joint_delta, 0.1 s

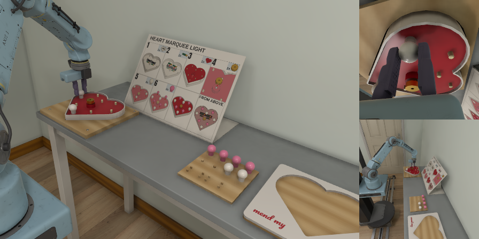R joints -47 48 -22 84 4 61 95, 551 331 859, 0 -1 -100, 100 -3 0, 24. Torso joints 467. Base. Camera -73 -570 1303, 73 50 -47, 60 -80 6

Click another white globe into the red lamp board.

R500501500501501497501510
